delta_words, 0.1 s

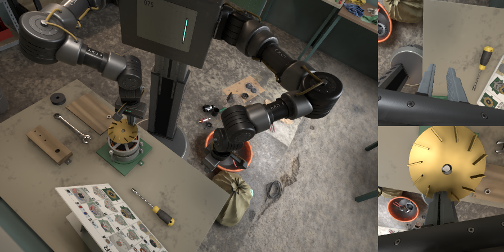R -99 782 531, -1 100 0, -98 -1 19, 1. L 218 741 335, -1 100 0, -68 -1 -73, 22. Base. Camera 973, 15 81 56, 98 -18 0

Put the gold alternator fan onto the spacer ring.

R down 11 tipaway 0 close 1 L right 0 tipaway 0 B500500500
